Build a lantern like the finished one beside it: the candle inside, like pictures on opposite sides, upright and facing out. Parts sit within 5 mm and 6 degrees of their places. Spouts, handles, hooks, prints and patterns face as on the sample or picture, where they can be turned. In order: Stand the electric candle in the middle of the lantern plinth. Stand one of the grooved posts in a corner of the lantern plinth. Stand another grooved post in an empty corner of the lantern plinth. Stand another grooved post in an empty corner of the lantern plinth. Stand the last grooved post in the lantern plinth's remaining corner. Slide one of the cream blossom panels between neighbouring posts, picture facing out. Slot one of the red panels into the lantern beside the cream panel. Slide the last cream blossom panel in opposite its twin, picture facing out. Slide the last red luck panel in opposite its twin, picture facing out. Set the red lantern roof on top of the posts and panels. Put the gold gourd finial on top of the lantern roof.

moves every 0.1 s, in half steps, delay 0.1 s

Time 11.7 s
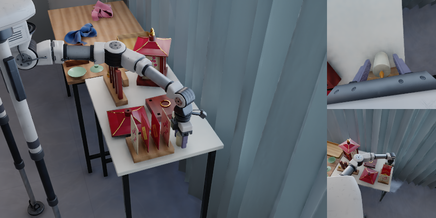C540 R520776519497600498535499406063e451700574

R500500500500500500470
hold
hold
hold
hold
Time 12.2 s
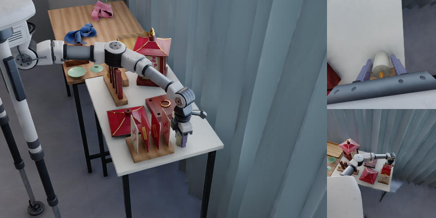C540 R520776519497600498535499406045e451700573

hold
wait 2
R500490500500500500496
R500476500
R498456501
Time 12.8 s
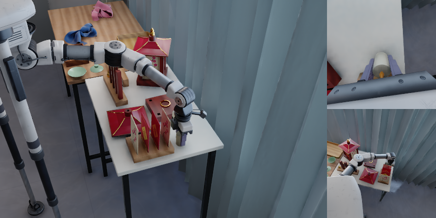C540 R520775519497600498535499406037e451700574

R497440503
R498418511
R495402519
R490402534
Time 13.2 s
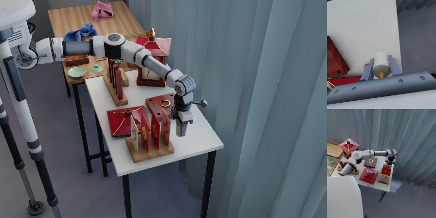C540 R520760521498600498535499406036e450693577

R486412553
R480436574
R475460589
R472490599
